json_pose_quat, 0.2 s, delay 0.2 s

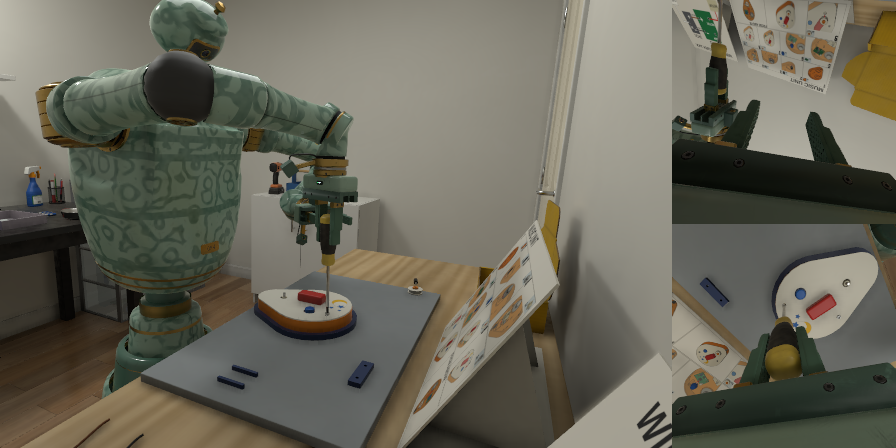R 475 -26 976, 2 -2 -100, -91 40 -3, 29. L 406 170 968, 87 -49 -5, 49 87 0, 56. Base. Camera 795 -705 1150, -40 90 -19, 91 42 4
{"right": {"position": [0.475, -0.026, 0.976], "rotation": [0.003, -0.546, 0.838, -0.014], "gripper": 0.029}, "left": {"position": [0.406, 0.170, 0.968], "rotation": [0.665, 0.185, 0.702, -0.173], "gripper": 0.056}, "base": [0.000, 0.000, 0.000]}

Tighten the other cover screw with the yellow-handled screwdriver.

{"right": {"position": [0.475, -0.023, 0.972], "rotation": [-0.002, -0.101, 0.995, -0.001], "gripper": 0.019}, "left": {"position": [0.406, 0.171, 0.968]}}
